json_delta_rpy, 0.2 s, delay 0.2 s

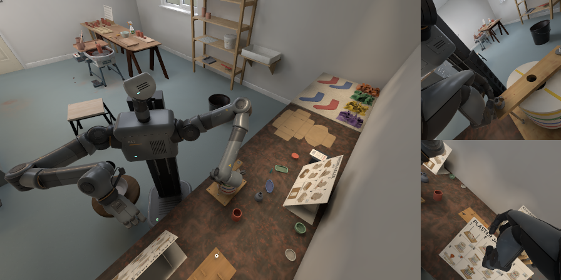R 468 -39 1138, -1 0 -100, 71 70 0, 14, tips 17 25 107, 26 67 109, 6 44 75, -13 40 67. L 241 356 948, -8 0 -100, 86 50 -7, 0, tips 17 -37 107, 24 -52 109, 6 -44 66, -13 -41 59. Base. Camera 769 182 1859, -68 15 -72, 17 98 4

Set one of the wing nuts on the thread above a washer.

{"left": {"position": {"x": -0.4, "y": 0.5, "z": -1.0}, "grip": 0.01, "thumb": {"thumb_x": -1.1, "thumb_y": 3.4, "thumb_z": 2.5}, "index": {"index_x": 0.0, "index_y": -3.0, "index_z": 2.1}}}
